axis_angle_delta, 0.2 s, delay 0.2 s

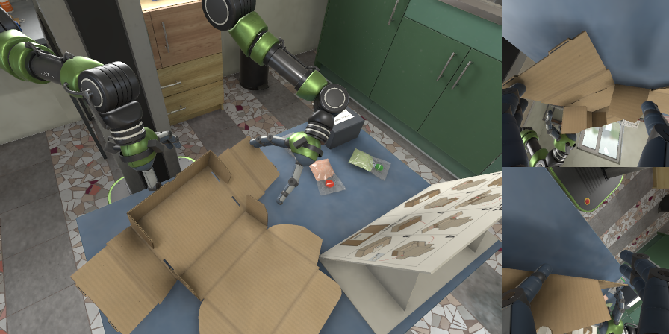R 386 -3 111, -13 41 -90, -78 51 35, 100, tips 0 -59 145, 12 58 146, -12 58 146. L 482 213 66, -26 -78 -57, 97 -19 -17, 126, tips 0 89 137, 12 -88 138, -12 -88 138. Base. Camera 852 -83 640, -53 36 -77, 53 85 3

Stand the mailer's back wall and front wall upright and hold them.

right position: 1.0 1.2 -1.1; rotation: -0.42 -0.29 0.86 45.2; gripper: 10.0; thumb: 0.0 0.0 0.1; index: 0.0 0.0 0.1; middle: 0.0 -0.1 0.0
left position: 0.0 0.0 0.0; thumb: 0.0 0.0 0.0; index: 0.0 -0.1 -0.1; middle: 0.0 0.0 0.0
base: 0.0 0.0 0.0
